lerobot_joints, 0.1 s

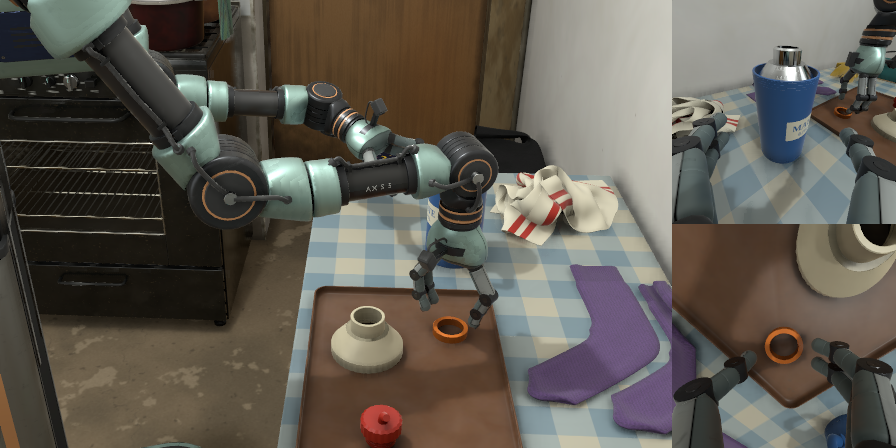R joints 26 4 67 4 -93 -127, 557 -273 51, 0 0 -100, -57 82 0, 60, tips 0 -39 145, 12 38 147, -12 38 147. L joints 13 -4 69 70 -55 2, 605 13 126, 51 -81 -29, -84 -54 0, 124, tips 0 72 145, 12 -70 147, -12 -70 147. Torso joints 842. Base. Camera 135 -1144 741, 23 83 -50, 96 -27 0
{"right_j1.pos": 26.2, "right_j2.pos": 4.3, "right_j3.pos": 67.3, "right_j4.pos": 3.9, "right_j5.pos": -93.3, "right_j6.pos": -126.6, "right_grip.pos": 47, "right_thumb_x.pos": 0.0, "right_thumb_y.pos": -38.8, "right_thumb_z.pos": 145.3, "right_index_x.pos": 11.5, "right_index_y.pos": 37.7, "right_index_z.pos": 146.5, "right_middle_x.pos": -11.5, "right_middle_y.pos": 38.0, "right_middle_z.pos": 146.7, "left_j1.pos": 13.5, "left_j2.pos": -4.4, "left_j3.pos": 68.8, "left_j4.pos": 70.4, "left_j5.pos": -55.2, "left_j6.pos": 2.2, "left_grip.pos": 99, "left_thumb_x.pos": 0.0, "left_thumb_y.pos": 71.5, "left_thumb_z.pos": 145.1, "left_index_x.pos": 11.5, "left_index_y.pos": -70.0, "left_index_z.pos": 146.5, "left_middle_x.pos": -11.5, "left_middle_y.pos": -70.0, "left_middle_z.pos": 146.5, "t1.pos": 842.0, "forward.pos": 0.0, "left.pos": 0.0, "turn_left.pos": 0.0}

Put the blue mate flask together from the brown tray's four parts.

{"right_j1.pos": 26.1, "right_j2.pos": 4.3, "right_j3.pos": 66.9, "right_j4.pos": 3.8, "right_j5.pos": -92.8, "right_j6.pos": -126.4, "right_grip.pos": 47, "right_thumb_x.pos": 0.0, "right_thumb_y.pos": -38.8, "right_thumb_z.pos": 146.0, "right_index_x.pos": 11.5, "right_index_y.pos": 38.0, "right_index_z.pos": 147.2, "right_middle_x.pos": -11.5, "right_middle_y.pos": 38.5, "right_middle_z.pos": 146.7, "left_j1.pos": 13.4, "left_j2.pos": -4.4, "left_j3.pos": 68.9, "left_j4.pos": 70.4, "left_j5.pos": -55.2, "left_j6.pos": 2.2, "left_grip.pos": 98, "left_thumb_x.pos": 0.0, "left_thumb_y.pos": 71.4, "left_thumb_z.pos": 145.2, "left_index_x.pos": 11.5, "left_index_y.pos": -70.3, "left_index_z.pos": 146.6, "left_middle_x.pos": -11.5, "left_middle_y.pos": -70.3, "left_middle_z.pos": 146.6, "t1.pos": 842.0, "forward.pos": 0.0, "left.pos": -0.1, "turn_left.pos": 0.0}
